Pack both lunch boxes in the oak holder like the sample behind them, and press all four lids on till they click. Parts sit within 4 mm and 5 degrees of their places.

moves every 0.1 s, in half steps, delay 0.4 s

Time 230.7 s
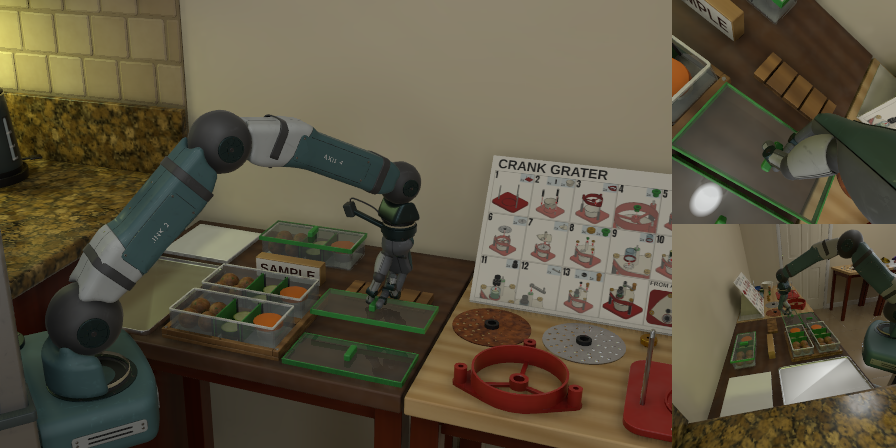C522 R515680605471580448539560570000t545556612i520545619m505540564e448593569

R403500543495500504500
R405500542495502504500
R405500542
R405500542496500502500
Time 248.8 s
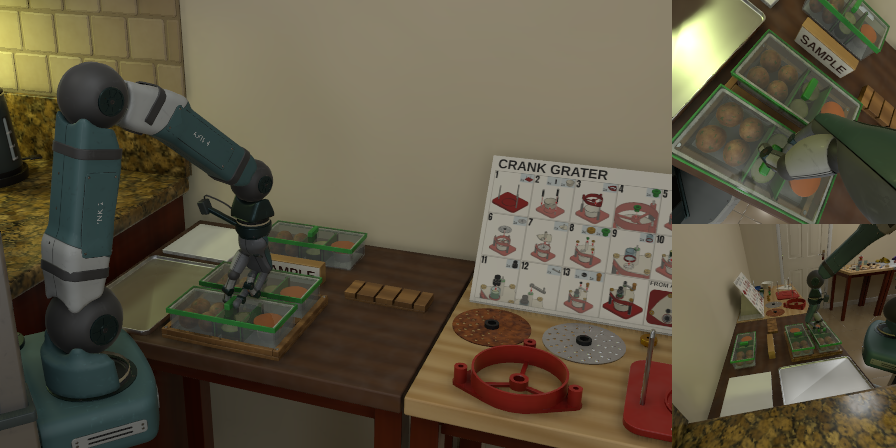C522 R451682601469580449542560568000t547551615i521545620m505540564e408573552

hold
Rt500501500
Rt500497501i500497499
Rt500496501i500497498
Rt499501499i501497498
Rt499502498i501497498
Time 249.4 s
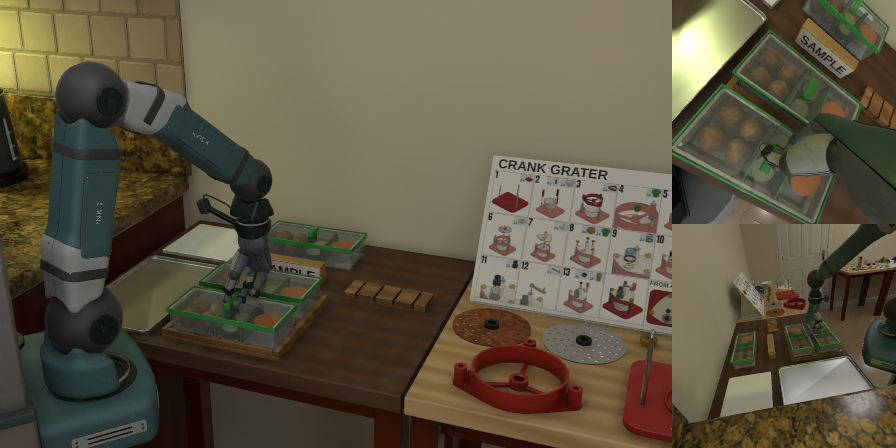C522 R451681600469580449542560568000t547553616i520546620m505540564e408573552

Ri501498499
Rt499505497i501499499
R500498500t498508496
R500484500t498510495i499500500
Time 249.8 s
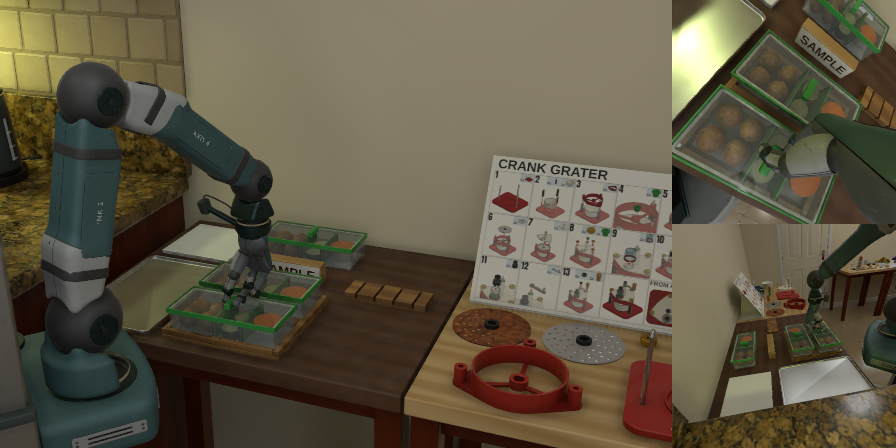C522 R451682601469580449542560568000t548551616i521545619m505540564e408573552

R502470506
R513470531
R523484560t498503499i499500500
R529494583t500501500
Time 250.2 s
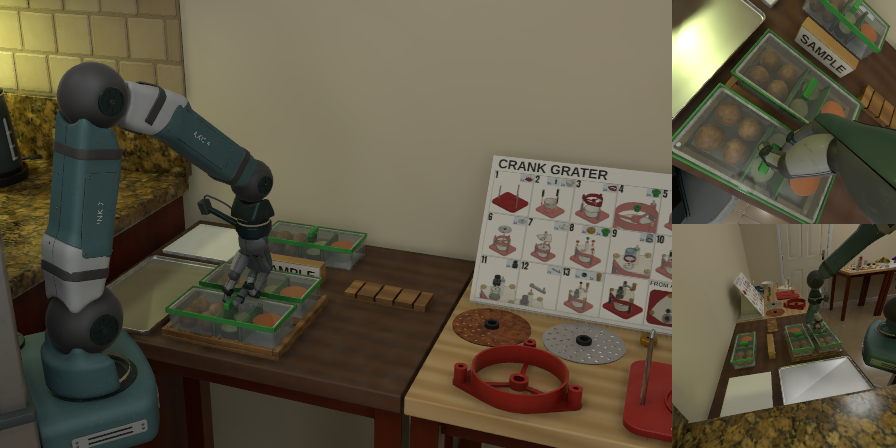C522 R451681600469580449542560568000t549554613i522546619m505540564e408573551

R529498594t501500500
R530500596
R531502595
R529504590t501499500
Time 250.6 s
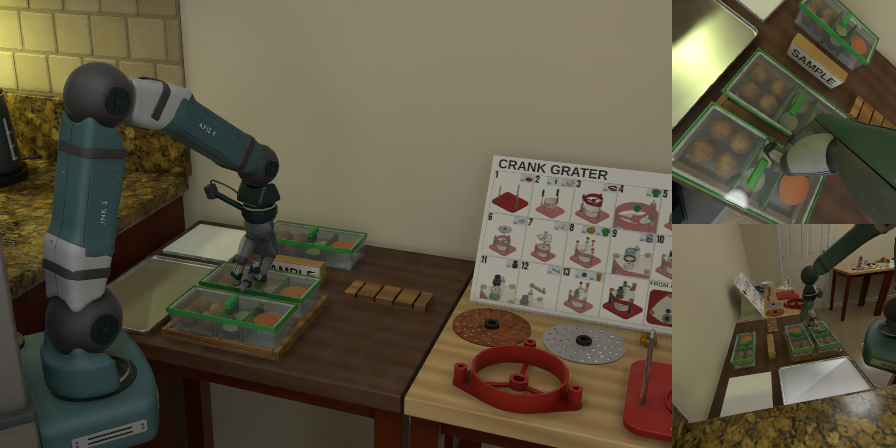C522 R455677612469580449542560568000t546561610i520545619m505540564e412574558

R524508577
R514518544
R505526511t501500500
R498518494
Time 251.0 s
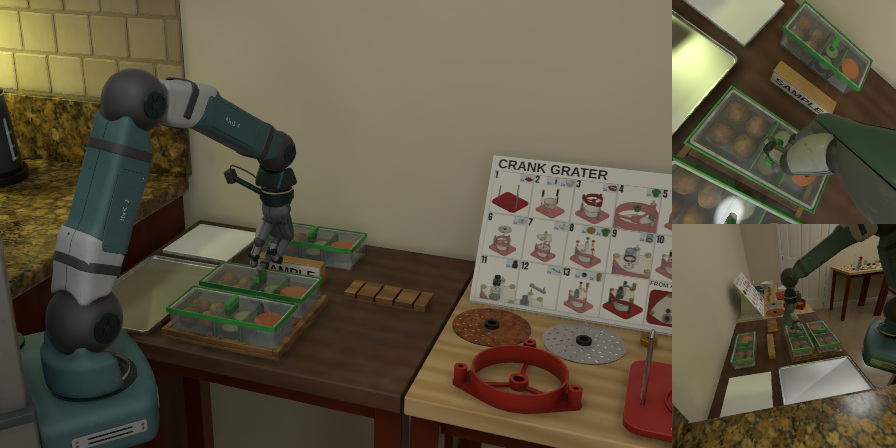C522 R461677629468580448542560568000t548561610i520545619m505540564e419579568

R496508491t501500500
Rt501500500
Ri501500501
Rt501500500
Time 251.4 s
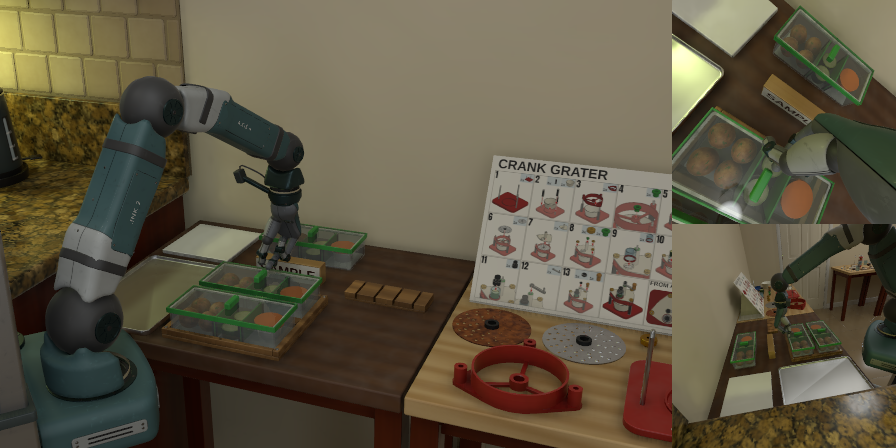C522 R463681637469580449542560568000t549560610i520545619m505540564e424583577

hold
R497498499
R499486503t501500500
R500474500t501501499i499500499
R490474472
R475482435
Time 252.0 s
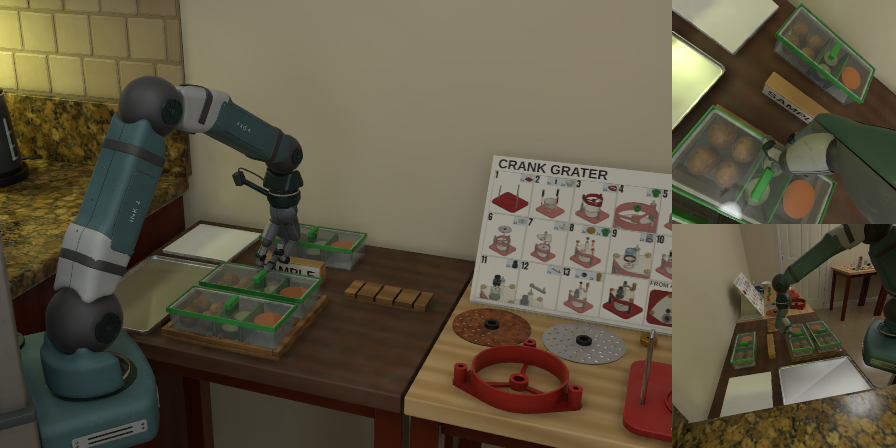C522 R463681636469580449542560568000t550560610i521545620m505540564e424583576

R463490412t501500499
R460498404t501500500
R465508411t501500500
R472514427t501500500
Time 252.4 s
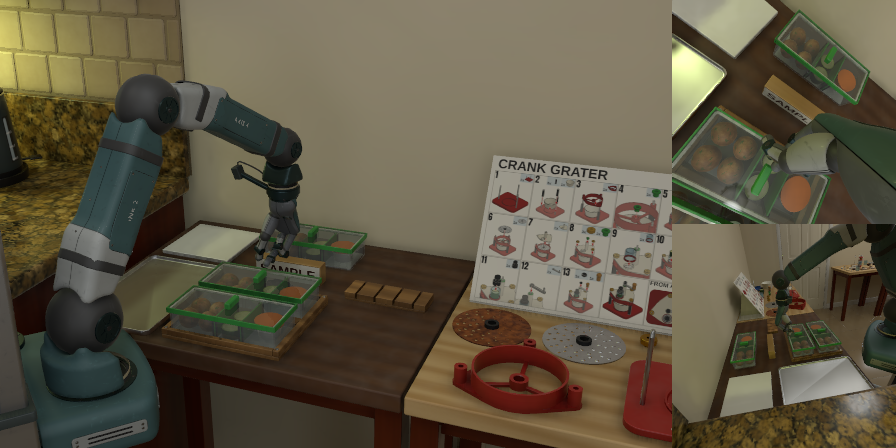C522 R461677632469580449542560568000t551560609i520545619m505540564e420579570

R481522456
R491524480
R497516493t501500499
R498506494
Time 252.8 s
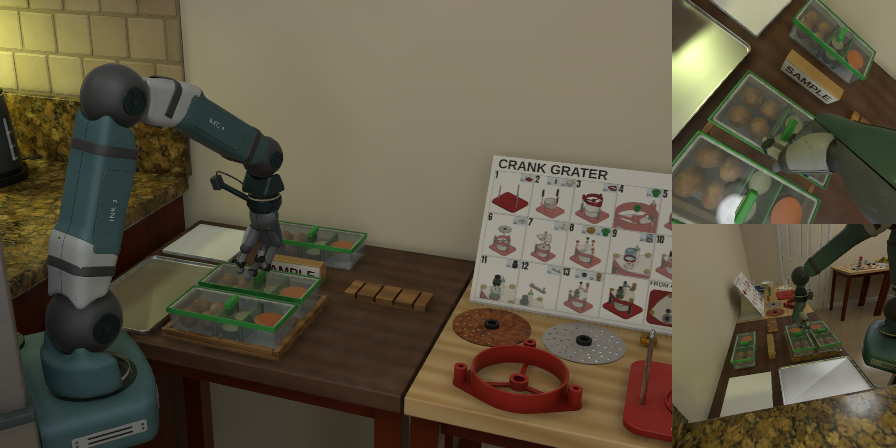C522 R453677613469580449542559568000t552560609i520545619m505540564e411574557

hold
R498500496t501500500
Ri501499501
Rt501500500
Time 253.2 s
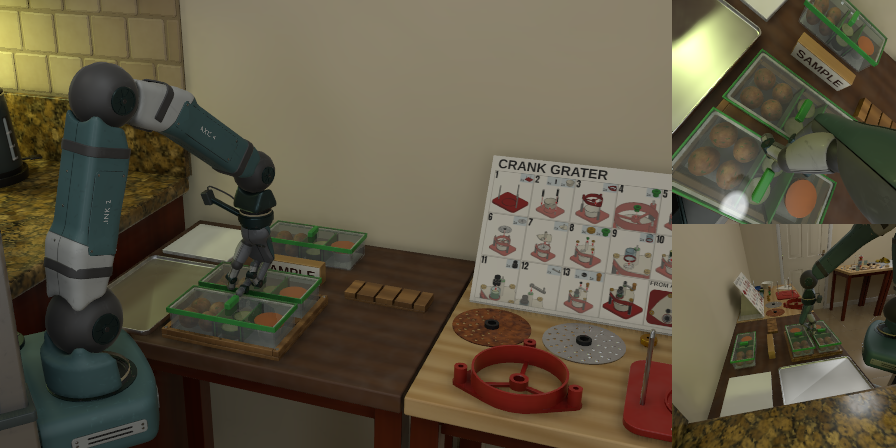C522 R451681609469580449542560568000t553560608i520545619m505540564e411574556

Ri501499501
Ri500499500
R500500496t501500500i500500499
Rt501500499i499500498
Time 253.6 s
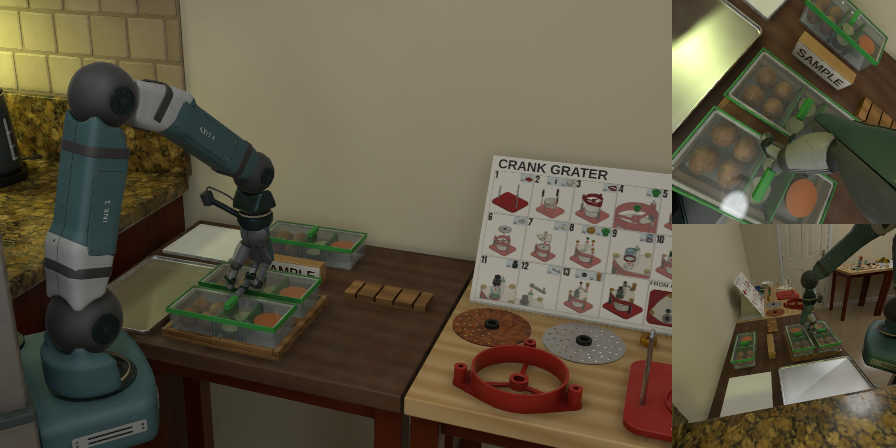C522 R451681609469580449542560568000t554560608i521545620m505540564e411574556

Ri499501498
Rt501500499i498499497
hold
R500500500i500497499
Rt501500500i501496501
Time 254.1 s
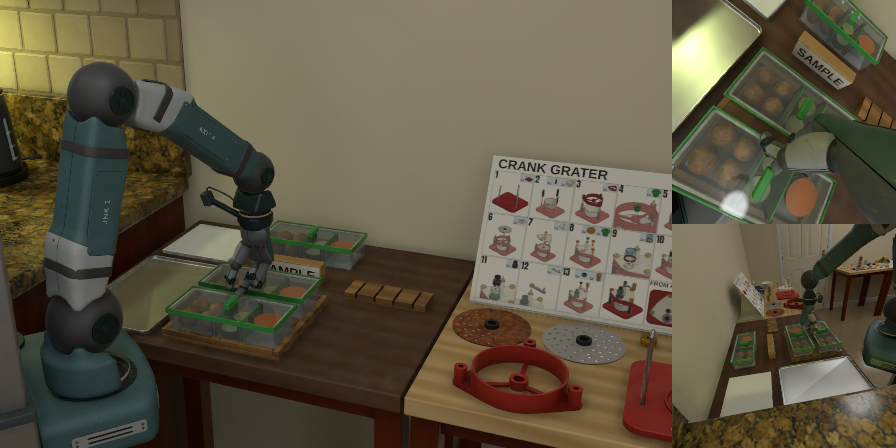C522 R451681608469580449542560568000t555560608i521546620m505540564e411574556

R502500499i501493500
R503494503i500493499
R502484506i500496500
R502464506i500498500
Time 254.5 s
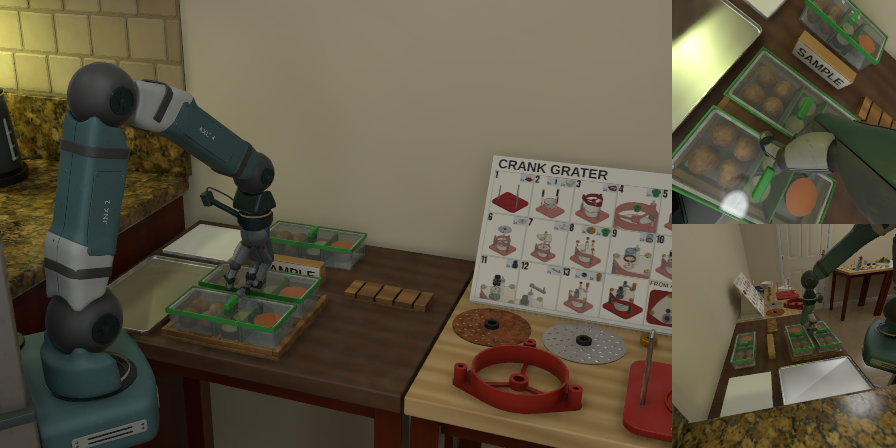C522 R451681608469580449542560568000t556560607i519546618m505540564e411574556

R503446503i501503501
R503444501i500504500
R502454499i500504500
R500476500
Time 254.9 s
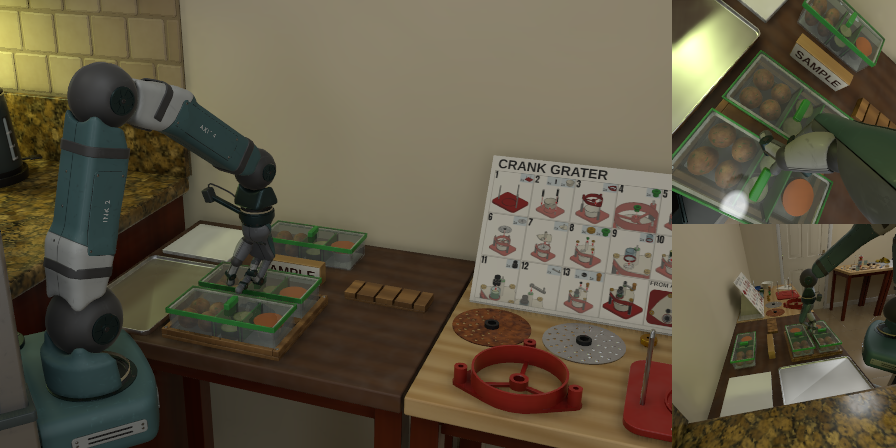C522 R452677609469580449542560568000t557560607i520540619m505540564e410573555

hold
R500500500
hold
R503498497t494491507i498512504m501503510
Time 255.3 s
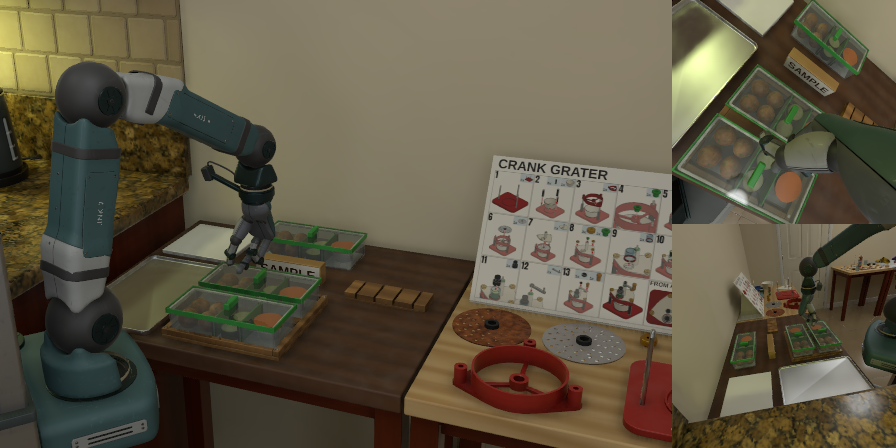C522 R452668609469580449542560568000t557560607i521545620m505540564e407573552

R515490489500508500500t469464517i496533506
R531482476502516499500t467448517i495543505
R552470459505524496500t474444509i496545501
R568460445506532493500t482457500i498532498
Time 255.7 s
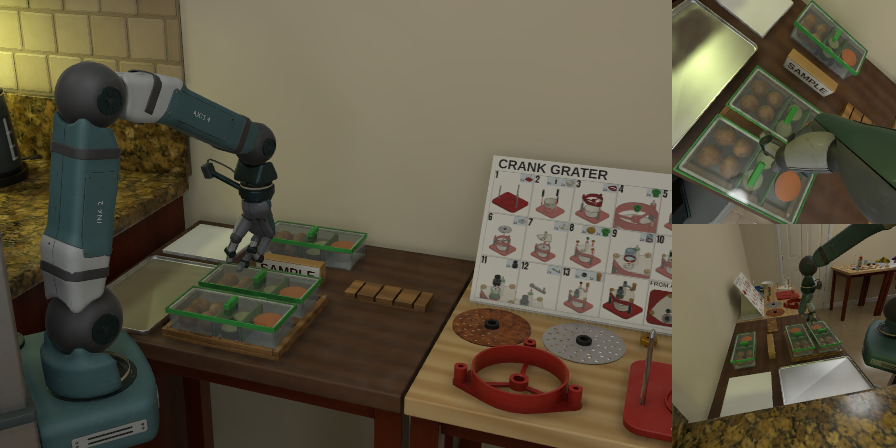C522 R452668609469580449542560568000t556559608i520547621m506541566e408573552

R577456440508536492500t489475497
R579456436506538493500
R579454436506538493500
R580452434505538491500
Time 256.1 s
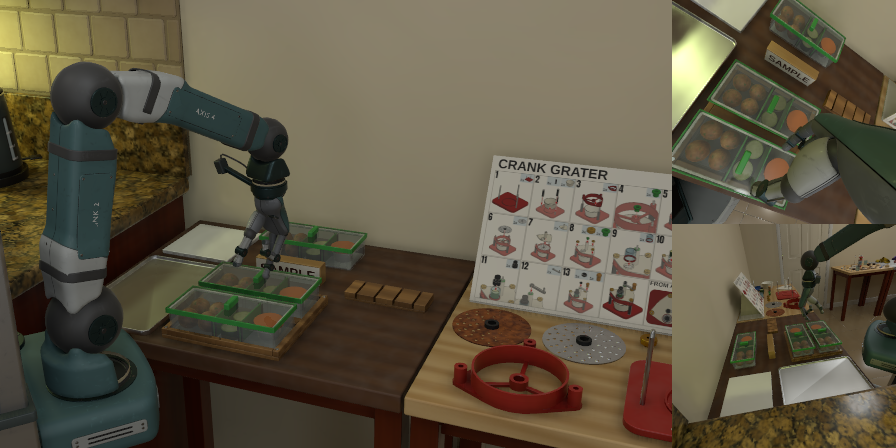C522 R462662602463582457555557562058t522499625i515601625m506543574e406572548

R579454434507538491500
R576458438505536491500
R561466448504528494500
R545476462502520495500
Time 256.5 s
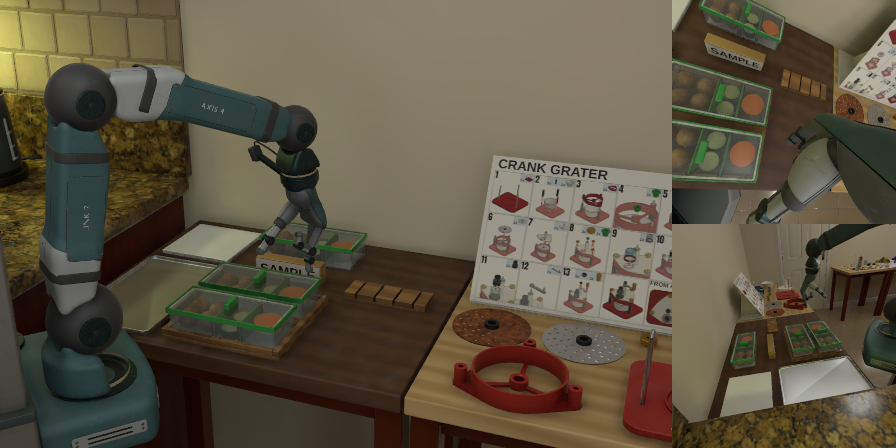C522 R476654591458585470571552548070t516488623i515604624m506543574e406572546

R523486477
hold
R501500497500500500500
hold
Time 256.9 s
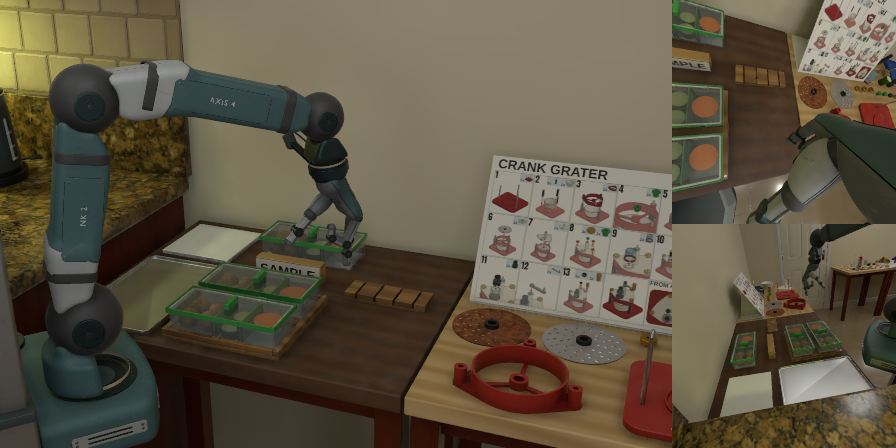C522 R490646580457588483583547532071t516488623i515604624m506543574e408572545

hold
hold
hold
hold
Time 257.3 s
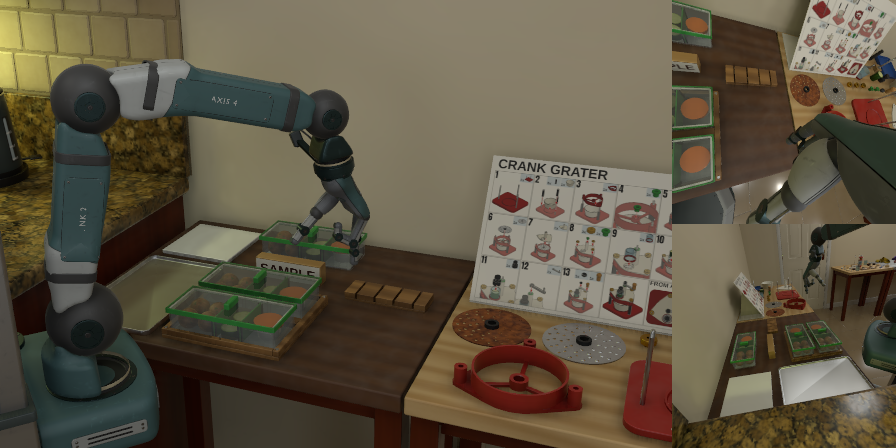C522 R492645578457589485584546530071t516488623i515604624m506543574e408572545

hold
hold
hold
hold
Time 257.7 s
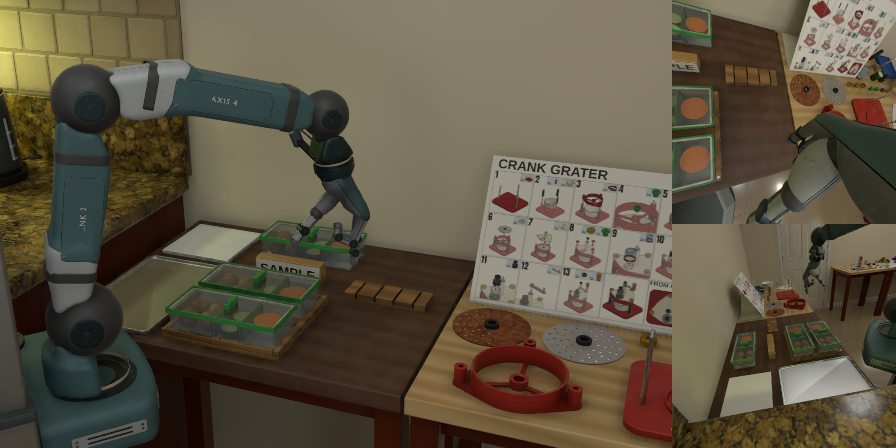C522 R492645578457589485584546530071t516488623i515604624m506543574e408572545

hold
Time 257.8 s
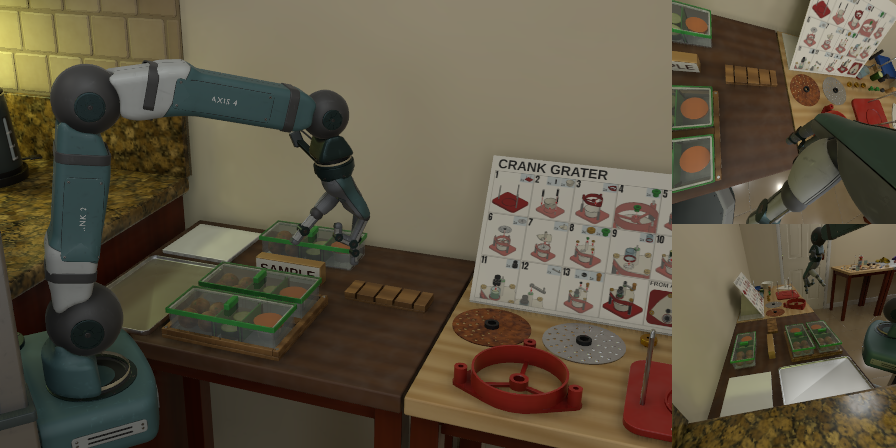C522 R492645578457589485584546530071t516488623i515604624m506543574e408572545

hold
hold
hold
hold
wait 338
done
